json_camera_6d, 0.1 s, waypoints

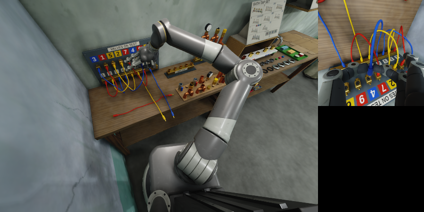R -118 -255 748, -48 31 82, -85 5 -52, 8, tips 0 -18 157, 30 97 176, 0 13 159, -30 102 174. Base. Camera 691, 0 -56 -83
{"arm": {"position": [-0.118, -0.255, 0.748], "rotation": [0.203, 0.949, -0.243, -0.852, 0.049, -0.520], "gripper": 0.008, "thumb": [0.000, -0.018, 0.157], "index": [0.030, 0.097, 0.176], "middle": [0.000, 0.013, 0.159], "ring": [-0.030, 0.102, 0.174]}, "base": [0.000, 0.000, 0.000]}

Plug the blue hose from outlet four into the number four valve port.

{"arm": {"position": [-0.136, -0.282, 0.789], "rotation": [0.245, 0.944, -0.221, -0.832, 0.087, -0.548], "gripper": 0.000, "thumb": [0.000, -0.008, 0.151], "index": [0.030, 0.097, 0.176], "middle": [0.000, -0.005, 0.148], "ring": [-0.030, 0.108, 0.169]}, "base": [0.000, 0.000, 0.000]}
